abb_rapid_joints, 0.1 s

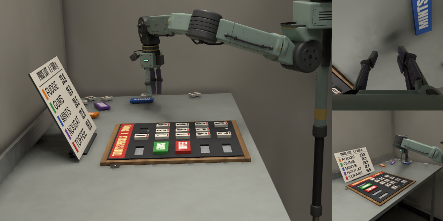R joints -22 109 94 91 71 86 -42, 722 -221 72, 0 1 -100, -44 -90 0, 52. Torso joints 618. Base. Camera 742 1830 485, -3 -97 -23, -100 4 -4
MoveAbsJ [-22.4,109.4,94.1,91.3,70.6,86.1,-41.6], vmax, fine, tool0;
g_MoveTo 51.9;
Set_torso [618.3];
Set_base [0.0,0.0,0.0];

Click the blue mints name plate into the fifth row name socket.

MoveAbsJ [-12.0,108.2,97.4,80.2,70.7,86.1,-50.5], vmax, fine, tool0;
Set_base [0.0,0.1,0.0];
